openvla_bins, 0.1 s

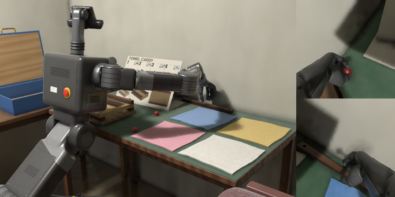R 330 4 1826, 5 95 32, 73 -25 63, 28, tips 15 26 124, 21 69 125, 4 70 125, -12 72 121, -28 75 110. L -153 -73 2240, 3 96 29, -91 15 -40, 14, tips 14 -32 124, 25 -61 126, 5 -60 125, -10 -43 56, -22 -42 51. Base. Camera 1349, -3 -96 -29

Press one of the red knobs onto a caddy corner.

129 129 129 128 128 128 90 128 128 128 128 128 128 128 128 128 128 128 128 128 128 128 128 128 128 128 128 128 0 128 128 128 128 128 128 128 128 128 128 128 128 128 128 128 128 128 128
